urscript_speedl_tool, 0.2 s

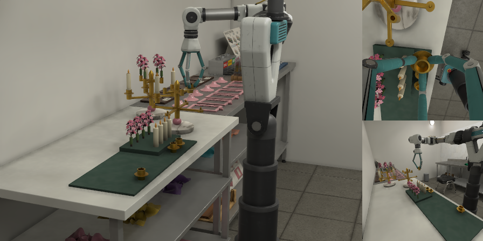R 41 482 2367, 0 100 -1, 71 0 -70, 24, tips 0 -19 199, 15 9 199, -16 9 199. Base. Camera 728, 0 26 97, 100 0 0

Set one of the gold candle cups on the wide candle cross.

speedl(in_tool([0.160, -0.181, -0.043, 0.01, 0.00, 0.06]), a=5)
rq_move(242)
set_thumb([0.000, 0.000, 0.000])
set_index([0.000, 0.000, 0.000])
set_middle([0.000, 0.000, 0.000])
set_base([0.000, 0.000, 0.00])
